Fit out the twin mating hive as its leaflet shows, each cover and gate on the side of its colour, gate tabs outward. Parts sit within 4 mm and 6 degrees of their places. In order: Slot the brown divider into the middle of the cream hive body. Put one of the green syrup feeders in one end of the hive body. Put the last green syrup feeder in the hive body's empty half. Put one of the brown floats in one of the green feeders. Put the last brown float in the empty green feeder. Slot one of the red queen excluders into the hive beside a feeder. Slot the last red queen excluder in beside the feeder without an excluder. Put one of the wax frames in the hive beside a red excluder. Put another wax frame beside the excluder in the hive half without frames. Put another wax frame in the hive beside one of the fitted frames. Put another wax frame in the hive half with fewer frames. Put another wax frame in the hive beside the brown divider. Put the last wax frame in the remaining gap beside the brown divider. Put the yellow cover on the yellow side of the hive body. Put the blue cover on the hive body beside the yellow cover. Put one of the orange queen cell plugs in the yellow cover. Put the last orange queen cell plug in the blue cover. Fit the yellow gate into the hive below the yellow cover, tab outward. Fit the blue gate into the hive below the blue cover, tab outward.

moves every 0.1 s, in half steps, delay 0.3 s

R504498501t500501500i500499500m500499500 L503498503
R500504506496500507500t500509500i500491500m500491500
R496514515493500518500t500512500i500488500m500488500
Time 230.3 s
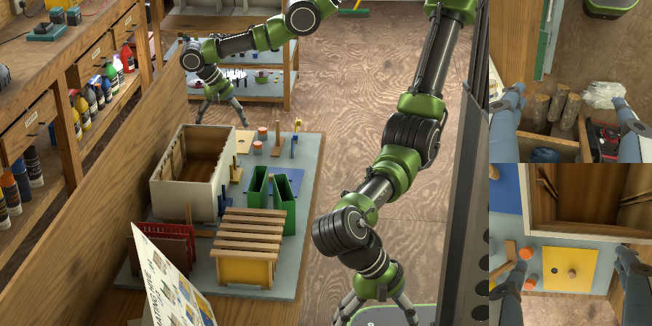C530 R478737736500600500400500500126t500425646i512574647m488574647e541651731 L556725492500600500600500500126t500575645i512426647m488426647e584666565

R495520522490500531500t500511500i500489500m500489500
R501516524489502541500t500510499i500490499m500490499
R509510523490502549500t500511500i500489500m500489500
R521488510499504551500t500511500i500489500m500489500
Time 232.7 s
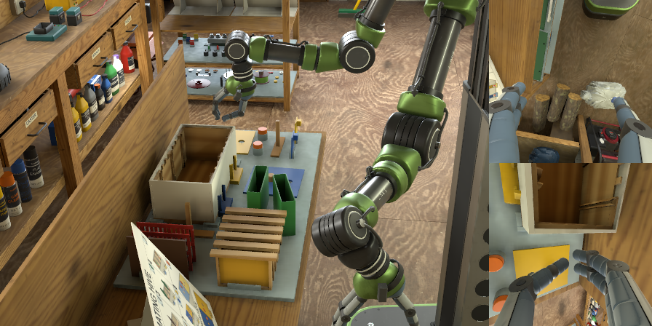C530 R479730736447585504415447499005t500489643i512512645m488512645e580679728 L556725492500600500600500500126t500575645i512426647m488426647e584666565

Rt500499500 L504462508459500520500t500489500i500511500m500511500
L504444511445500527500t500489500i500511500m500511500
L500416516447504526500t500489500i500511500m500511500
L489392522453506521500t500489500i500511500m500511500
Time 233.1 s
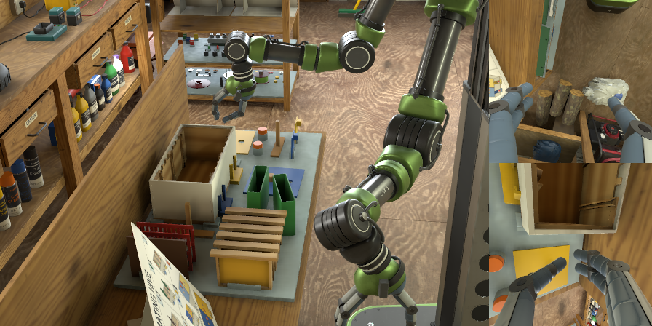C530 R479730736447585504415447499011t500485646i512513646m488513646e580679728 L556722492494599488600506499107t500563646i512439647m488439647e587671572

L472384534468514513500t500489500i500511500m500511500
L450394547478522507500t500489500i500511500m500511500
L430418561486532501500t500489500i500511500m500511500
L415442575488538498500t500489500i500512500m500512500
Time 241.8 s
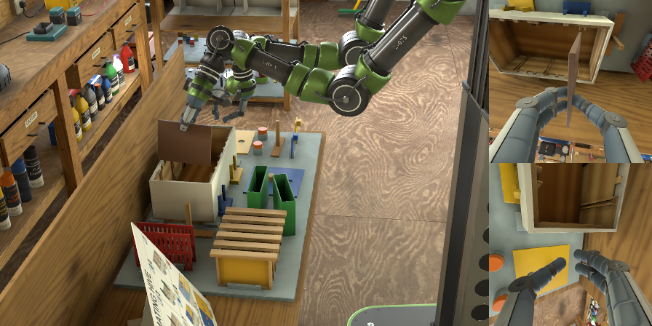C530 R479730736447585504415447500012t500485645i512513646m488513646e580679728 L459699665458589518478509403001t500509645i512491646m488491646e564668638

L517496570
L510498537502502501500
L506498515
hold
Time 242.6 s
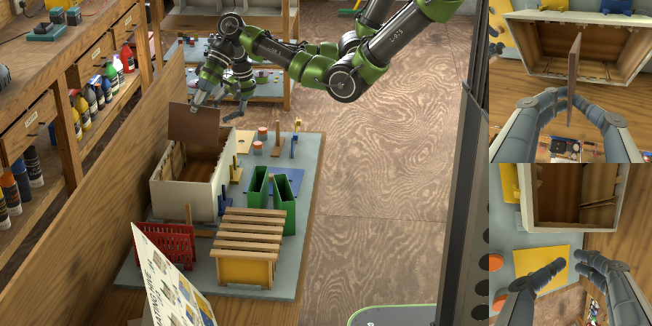C530 R479730736447585504415447500012t500485645i512513646m488513646e580679728 L464698685456588519477509403001t500509645i512491646m488491646e564665647

hold
L503498497
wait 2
L502512494503498500500
L502526491504500501500
L502536491
L505532494
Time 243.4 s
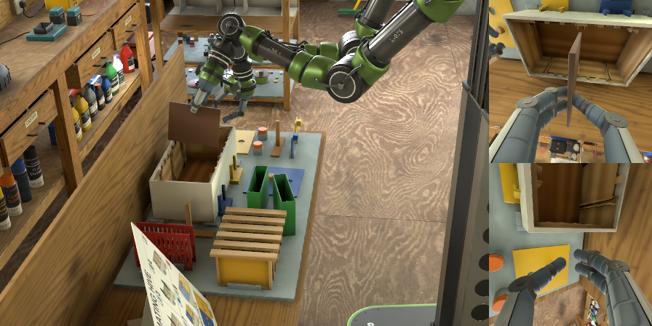C530 R479730737447585504415447500012t500485645i512513646m488513646e580679728 L464699685456588519478510403001t500509645i512491646m488491646e564665647

L507522495501500498500
L508512496
L507506498500500497500
L507502498498500496500
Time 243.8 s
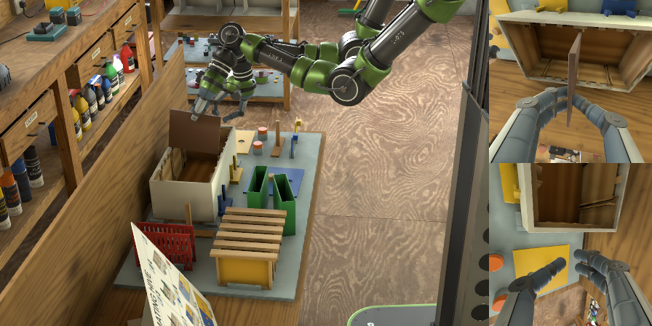C530 R479731736447585504415447500012t500485645i512513646m488513646e580679728 L464705684456588520477511403001t500509645i512491646m488491646e566667645

L501504498498500493500
L496506499498500490500
L490514499499500489500
L487522500498500487500
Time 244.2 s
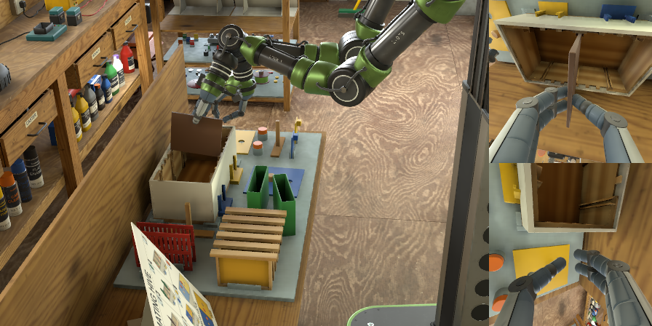C530 R479730737447585504415447500012t500485645i512513646m488513646e580679728 L465706684459589520478511403001t500509645i512491646m488491646e565666646

L489532501499500489500
L490544499499500492500
L496558499
L498568499
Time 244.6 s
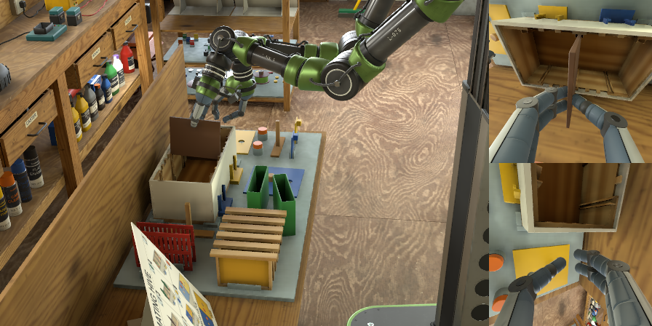C530 R479731737447585504415447500012t500485645i512513646m488513646e580679728 L462710685465592519478512403001t500509645i512491646m488491646e560662647

L501570498
L503566497
L503560497
L503554497
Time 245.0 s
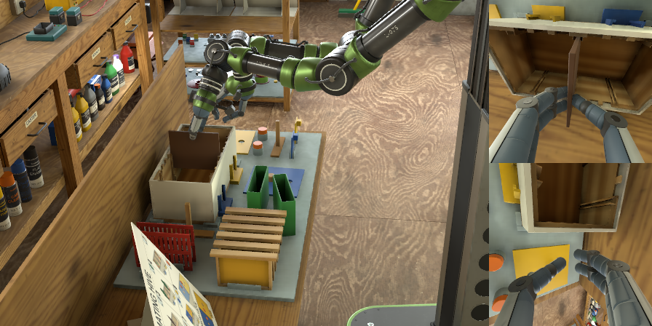C530 R479730737447585504415447500012t500485645i512513646m488513646e580680728 L461722685467593519479512403001t500509645i512491646m488491646e558660648

L503540497
L504528498
L504514498
hold
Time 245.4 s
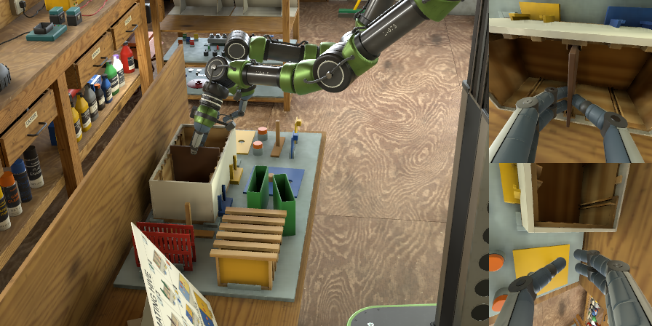C530 R479731737447585504415447500012t500485645i512513646m488513646e580679728 L461732685467593519479512403001t500509645i512491646m488491646e557658649

L503498497
Lt500488494i500513494
hold
hold
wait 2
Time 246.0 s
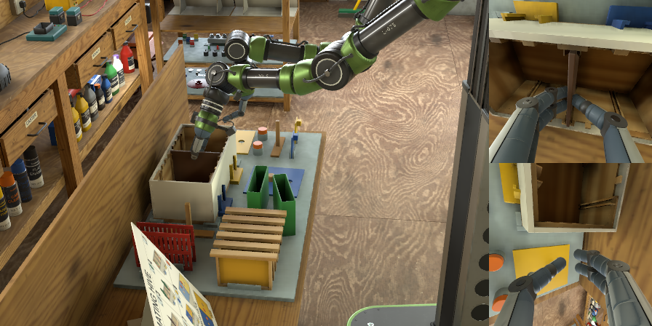C530 R479731737447585504415447500012t500485645i512513646m488513646e580679728 L461734685467592519479512403001t500509645i512491646m488491646e556658649

L501496496
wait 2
R503476497502500504500 Lt500494498i500506498m500506498
R503458497502500510500 Lt500501500i500501500m500501500
R504458498503500518500 Lt500502500i500499500m500499500
R505476497501500524500 L504494495t500503500i500497500m500497500
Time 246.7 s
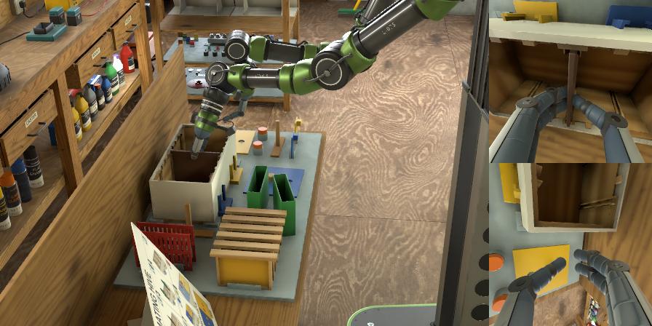C530 R479730737447585504415447500012t500485645i512513646m488513646e580680728 L461734685467593519479512403001t500509645i512491646m488491646e556658649

R504490498502500520500 L504478495t500503499i500497499m500496499
L504458495500498500500
L505436494498490499500t500501500
L508430488497478497500i500499500
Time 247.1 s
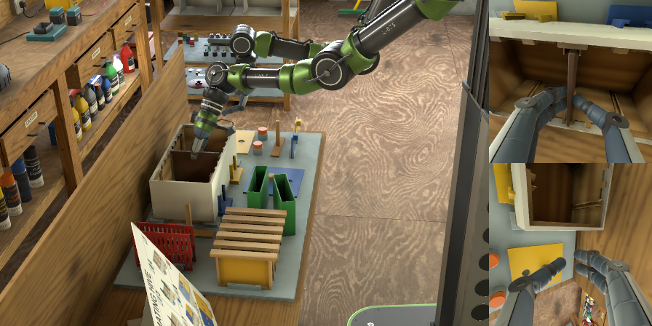C530 R479725736438579505421438499012t500485645i512514646m488514646e586682728 L461734685467592519479512403006t500512645i512488647m488488647e556658649

L514444478495456496500t500501501
L519468469494438495500
L523488464499428502500t500502500i500499500
L523496464507428511500t500501500
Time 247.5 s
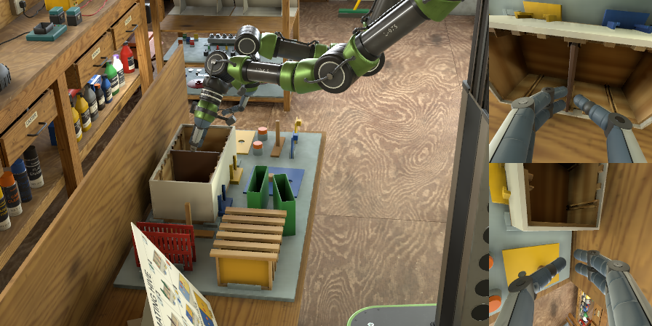C530 R479724736436577505423436499012t500485645i512514646m488514646e587682728 L462724683466593515487511401010t500514645i512487646m488486646e557659649

L524498463516432524500t500501500
L524498463525436532500
L525498461530436533500
L524496460534436528500
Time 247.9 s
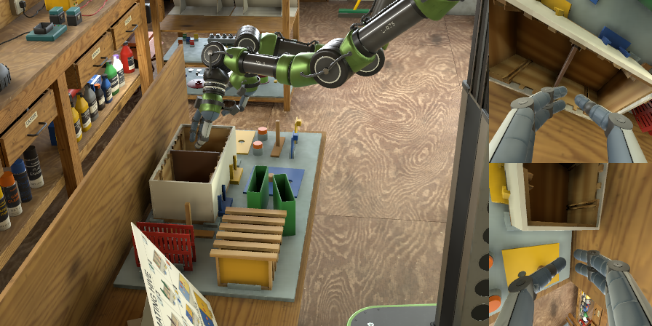C530 R479724737436577505423436499012t500485645i512514646m488514646e587682728 L465721677460592501529513405012t500515645i512486646m488486646e557659649

L522496458537434521500
R501498498 L522498458542434515500
L521498457546436508500
L521496457549438505500
